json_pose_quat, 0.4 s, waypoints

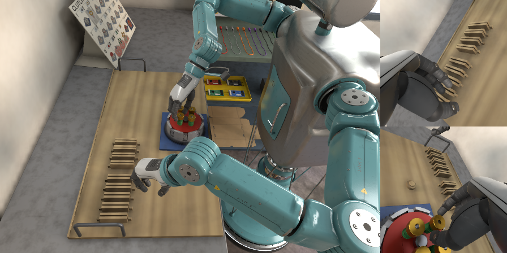R 468 58 965, 2 3 -100, 75 66 4, 16, tips 12 25 124, 18 68 126, 6 44 74. L 539 338 975, 0 1 -100, -90 44 0, 25, tips 15 -27 124, 24 -67 125, 6 -67 125. Base. Camera 508 676 1552, -8 -69 -72, -100 4 8
{"right": {"position": [0.468, 0.058, 0.965], "rotation": [0.000, 0.410, 0.912, 0.019], "gripper": 0.016, "thumb": [0.012, 0.025, 0.124], "index": [0.018, 0.068, 0.126], "middle": [0.006, 0.044, 0.074]}, "left": {"position": [0.539, 0.338, 0.975], "rotation": [0.004, -0.528, 0.849, 0.005], "gripper": 0.025, "thumb": [0.015, -0.027, 0.124], "index": [0.024, -0.067, 0.125], "middle": [0.006, -0.067, 0.125]}, "base": [0.000, 0.000, 0.000]}

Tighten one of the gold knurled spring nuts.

{"right": {"gripper": 0.001, "thumb": [0.000, 0.035, 0.124], "index": [0.029, 0.058, 0.125], "middle": [0.006, 0.043, 0.074]}, "left": {"gripper": 0.026, "thumb": [0.015, -0.026, 0.124], "middle": [0.006, -0.066, 0.125]}}
